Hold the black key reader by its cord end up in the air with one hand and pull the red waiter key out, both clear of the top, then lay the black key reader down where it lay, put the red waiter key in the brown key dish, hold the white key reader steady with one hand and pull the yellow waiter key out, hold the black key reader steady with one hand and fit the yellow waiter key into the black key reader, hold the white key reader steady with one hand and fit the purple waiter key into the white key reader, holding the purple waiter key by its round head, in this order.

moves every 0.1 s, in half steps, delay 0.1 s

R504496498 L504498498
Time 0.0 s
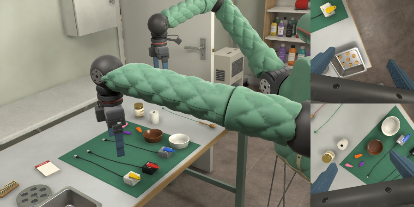C524 R499620597500600500531500405110e580557694 L464623454500600500531500405110e577585397

R504496500
hold
R502498504500502500500 L502496500
R502498506
R502496510498504500500
R504494514498506500500
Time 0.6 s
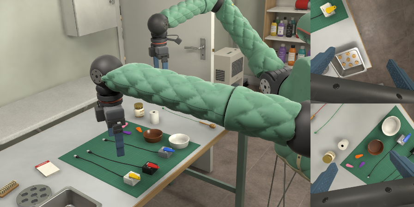C524 R499620598500600500530500405110e580558695 L464623454500600500531500405110e576585397

R504494516498506500500e502504504
R504496518496506502500e504502502
R502496520496508500500e502506508
R502496524496510500500e502512510
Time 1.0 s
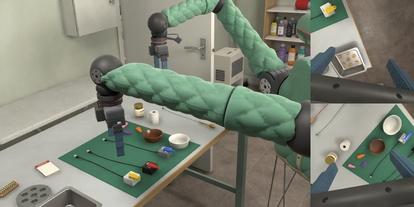C524 R499620601500600497526498403110e583559698 L464623454500600500531500405110e577585397

R502498526496510500500e504514512
R505498528496510500500e506514514
R505496530494512500500e508516516
R505500532494512498500e508520518
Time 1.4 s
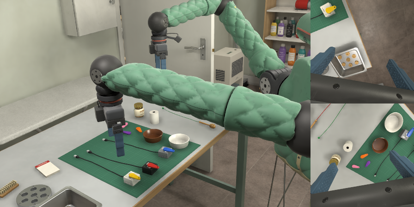C524 R499620608500600494518494402110e588564704 L464623454500600500531500405110e576585397

R505502532494512498500e508522518 L504498498
R505502532492514498500e508522518
R505504532492514498500e510526522
R507506534492514498500e510530522
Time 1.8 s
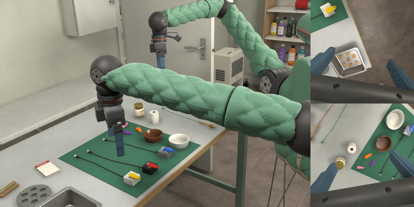C524 R499621614500599489510489401110e591569708 L464623454500600500531500405110e577585397

R507508534492514498500e510532522
R507508532490514498500e508534522
R507510530490516496500
R507512530490514496500
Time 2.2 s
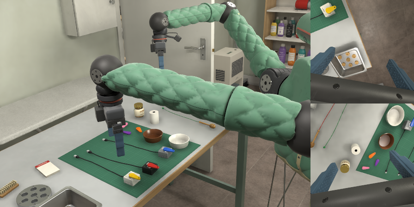C524 R500623621500598482499482402110e596577714 L464623454500600500531500405110e577585397

R504514526490514496500
R504518524490514496500
R506520522488514494500
R506520518488512494500e496554520
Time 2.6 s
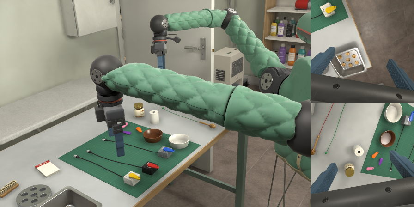C524 R500627627501597474488474404110e599587719 L464623454500600500531500405110e577585397

R504520514488512494500e490558518
R502524510488512492500e486560516
R502524506488512492500e482562514
R502526500490510492500e478562512
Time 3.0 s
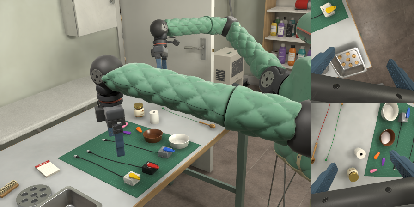C524 R500632630503593464478466409110e600598724 L464623454500600500531500405110e577585397

R502526496490508492500e474566510
R502526492488508492500e470572509
R500524486488508492500e466576507
R498524482490506490500e460572503
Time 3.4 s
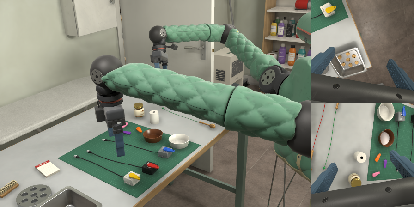C524 R500638630505590456470460414110e599609727 L464623454500600500531500405110e577585397

R498526476490504490500e454574499
R497522472490504490500e454572497
R497520466490504490500e450570493
R497520462492502490500e448568491
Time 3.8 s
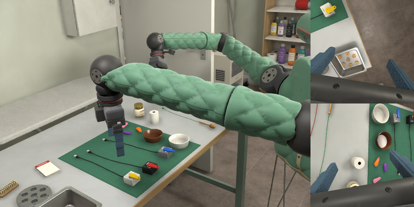C524 R499645624510585448462455419110e592624727 L464623454500600500531500405110e577585397

R497516460494502492500e448560489
R497514456494502492500
R497512452494500490500
R497512450494498490500
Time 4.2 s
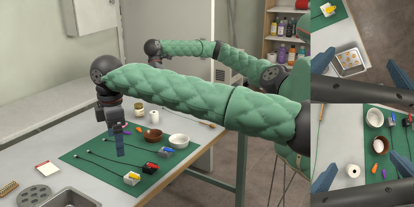C524 R497648617514582444459454422110e585631725 L464623454500600500531500405110e577585397

R497508448496498492500e442542475 Le486508510
R497504446496498492500e440534475
R499502440498498492500e433530471
R501502438500498492500e435526469
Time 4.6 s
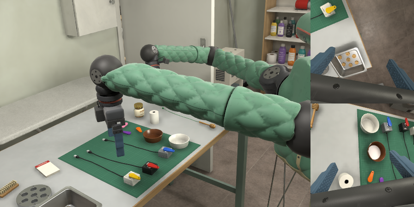C524 R496651607520579442457454423110e576638722 L464623455500600500531500405110e577585397

R501500444500498492500e439518469
R503498444500496492500e441512469
R503496446502496494500e441508467
R505494446502496494500e443508465
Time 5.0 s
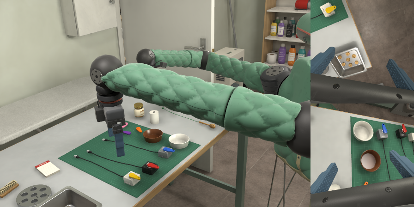C524 R496652595527577442455457422110e564641716 L464623454500600500531500405110e577586397

R505494446504496494500e443502465
R505494448504498496500e447498465
R507492450504498496500e449496465
R507490452504496496500e449492463
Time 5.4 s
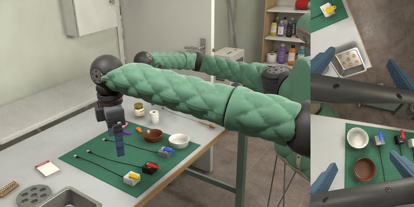C524 R496651584531577445456460419110e554641710 L464623454500600500531500405110e577585397

R507490456506496498500e453488467
R509490456506498498500e455484467
R509490458506498498500e457488467
R509490460506498498500e459484465 Le486506510
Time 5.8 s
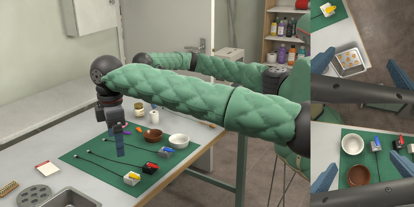C524 R497650573535579449457465417110e544637702 L464623454500600500531500405110e577585397

R509492464508498498500e463484469
R509490466508498500500e465480469
R509488468506498500500e467478469
R509490472506498500500e472484473
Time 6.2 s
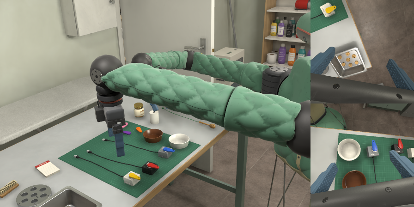C524 R499649566536581453458470415110e540634698 L464623454500600500531500405110e577585397

R508490474506500500500e471484471
R508494476506500500500e474486472
R508492478506500500500e478482476
R510494480506498500500e480482478
